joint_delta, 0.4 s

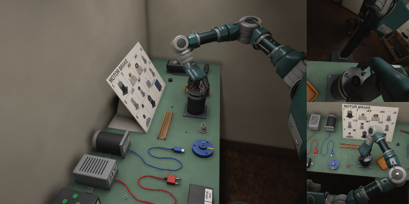R joints 114 60 -118 92 134 -101 -116, 428 -277 132, -2 -2 -100, -83 56 0, 80, tips 15 0 125, 24 94 126, 6 94 125, -10 42 56, -22 42 51. Torso joints 615. Base. Camera 387 577 682, 23 -77 -59, -96 -26 -4

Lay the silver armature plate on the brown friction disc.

R507497487499503505495485t501513501i500494501m500492500r500499500l500500500 B500500500
